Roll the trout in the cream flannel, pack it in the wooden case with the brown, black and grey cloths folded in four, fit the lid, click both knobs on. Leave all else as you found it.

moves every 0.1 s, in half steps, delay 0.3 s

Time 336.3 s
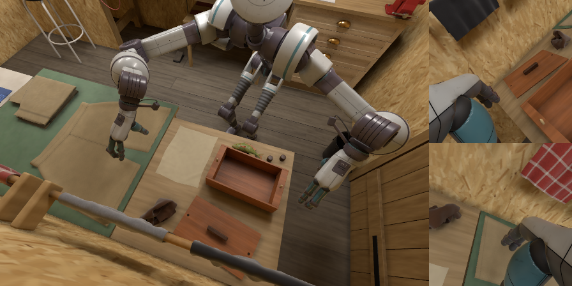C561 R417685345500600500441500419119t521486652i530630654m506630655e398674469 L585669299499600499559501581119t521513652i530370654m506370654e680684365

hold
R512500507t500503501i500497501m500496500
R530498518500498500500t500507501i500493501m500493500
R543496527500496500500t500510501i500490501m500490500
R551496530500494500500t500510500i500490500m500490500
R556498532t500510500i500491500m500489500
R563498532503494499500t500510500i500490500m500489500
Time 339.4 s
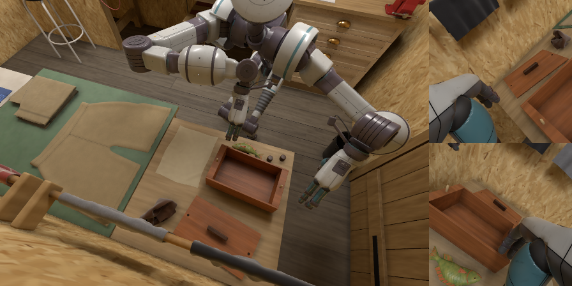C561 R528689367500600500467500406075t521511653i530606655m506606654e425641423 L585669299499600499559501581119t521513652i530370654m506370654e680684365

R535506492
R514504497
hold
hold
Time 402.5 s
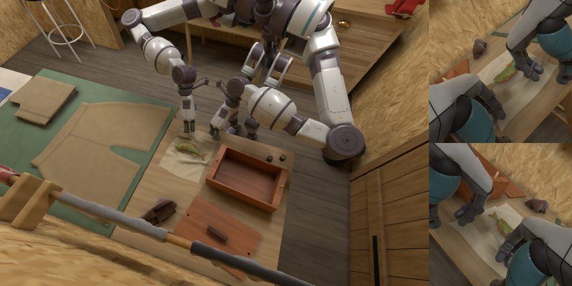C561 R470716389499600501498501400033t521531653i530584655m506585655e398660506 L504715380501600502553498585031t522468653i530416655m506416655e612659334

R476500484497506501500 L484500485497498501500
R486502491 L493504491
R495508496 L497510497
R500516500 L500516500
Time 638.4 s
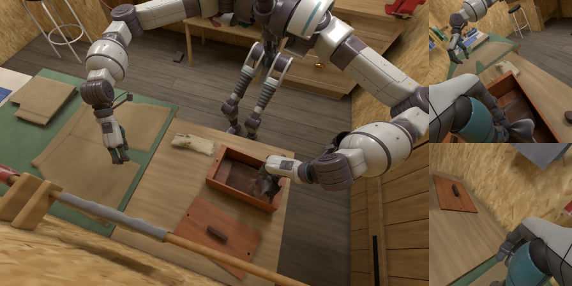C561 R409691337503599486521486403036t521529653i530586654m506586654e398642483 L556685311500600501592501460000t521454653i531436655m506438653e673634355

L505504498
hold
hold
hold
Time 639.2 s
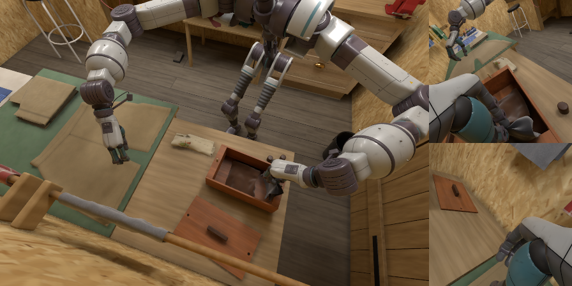C561 R409691337503599486521486403036t521529653i530586654m506586654e398642483 L559687310500600501592500460000t521454653i531436655m506438653e675634356

hold
hold
L500510500
L497520501
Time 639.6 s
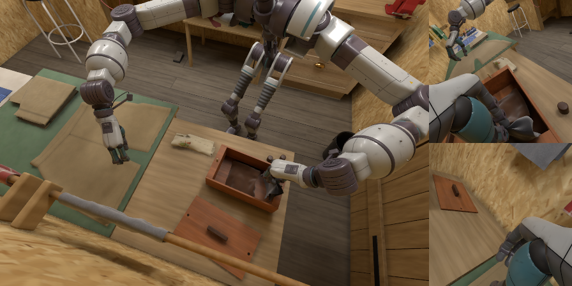C561 R409691337503599486521486403036t521529653i530586654m506586654e398642483 L559687310500600501592500460000t521454653i531436655m506438653e675634356

L497522501
L495520502
L485518507499502497500
L474514512
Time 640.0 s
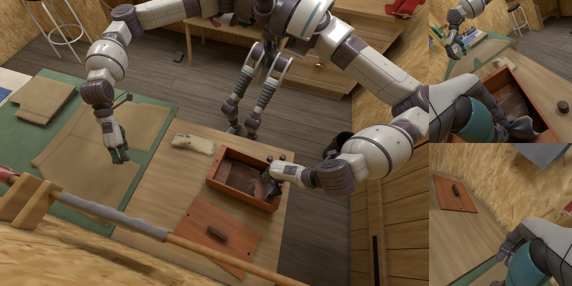C561 R409691337503599486521486403036t521529653i530586654m506586654e398642483 L558690310500600501592501460000t521454653i531436655m506438653e674635356

L469512514498500495500e480502484
L469512514
L469510514498500495500
L472510513498500495500
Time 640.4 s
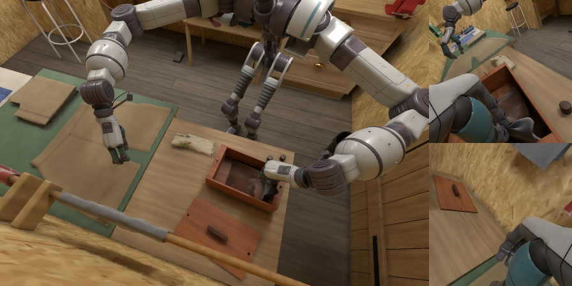C561 R409691337503599486521486403036t521529653i530586654m506586654e398643483 L553694313503600499591497460000t521454653i531436655m506438653e671636354

L474510514498500495500
L476508512497500497500
L477506510497500497500
L482504508
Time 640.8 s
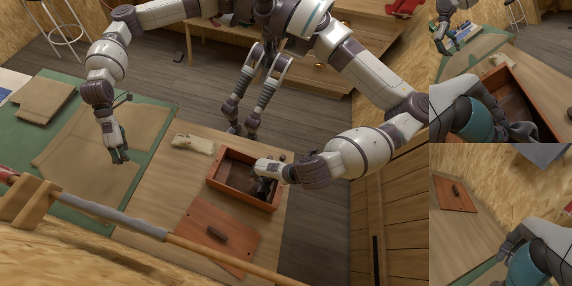C561 R409691337503599486521486403036t521529653i530586654m506586654e398643483 L547696315507600498591493460000t521454653i531436655m506438653e667638351

L490502505
hold
hold
hold
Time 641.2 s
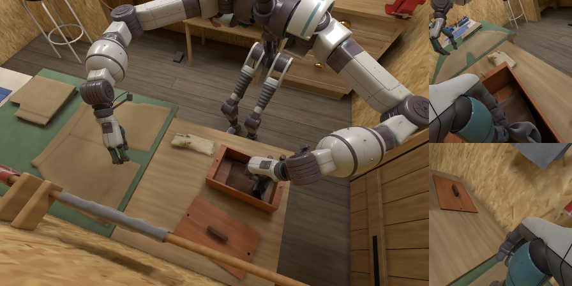C561 R409691337503599486521486403036t521529653i530586654m506586654e398643483 L543697317508600497591492460000t521454653i531436655m506438653e664639349

L492506503499500497500
L485512507498500495500
L479516509498502495500
L478516509498500495500
L474520512497500492500
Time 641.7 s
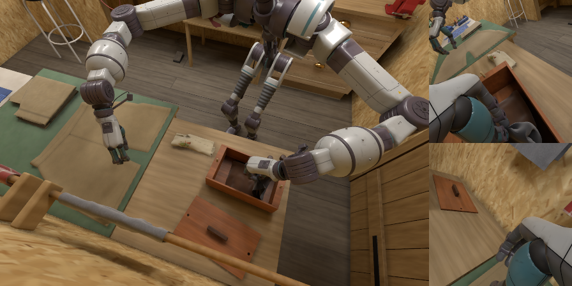C561 R409691337503599486521486403036t521529653i530586654m506586654e398643483 L542698317510599496591490460000t521454653i531436655m506438653e663640348

L472522513497500492500
L472522511497500492500e470506484
L474522512495500492500e470504484
L476520512495500492500e469508486
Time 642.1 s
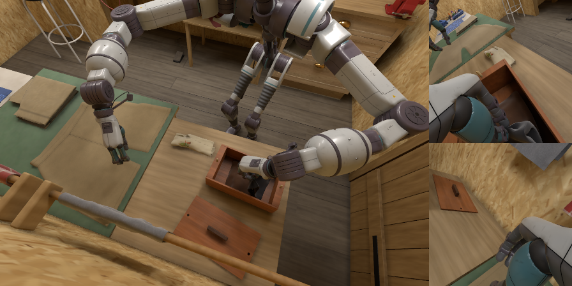C561 R409691337503599486521486403036t521529653i530586654m506586654e398643483 L536703320515599494590483460000t521454653i531436655m506438653e657643345

L476522512497500492500e469508486
L480518507497500492500
L485514507
L492508503499500497500
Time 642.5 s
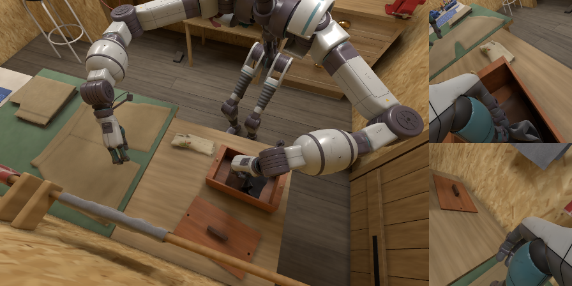C561 R409691337503599486521486403036t521529653i530586654m506586654e398643483 L531707322521597491589477461000t521454653i531436655m506438653e650644342

hold
hold
hold
hold
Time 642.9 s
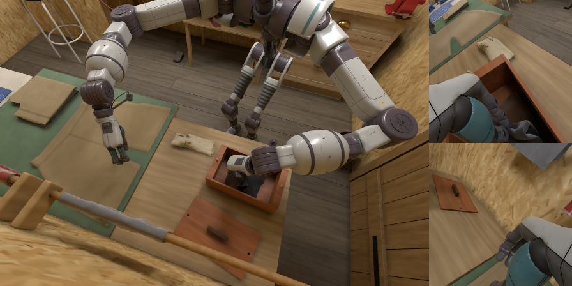C561 R409691337503599486521486403036t521529653i530586654m506586654e398643483 L530709323524597490589474461000t521454653i531436655m506438653e647645340

Lt505464484i497524489
Lt503476490i498513494m500500498
Lt501500498i499491500m500485501
Lt500517500i499480499m500478501
L497500501t501522500i499478499
Lt500519501i500482500m500486501
L500500500t500507500i500492500m500493501
